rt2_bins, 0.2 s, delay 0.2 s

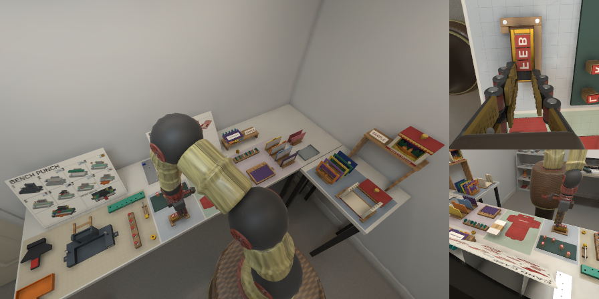R 484 148 61, 3 0 -100, 100 -2 3, 19. Camera 44 154 1007, 55 -34 -76, -52 -86 0

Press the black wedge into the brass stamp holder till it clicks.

0 128 128 124 128 128 128 237
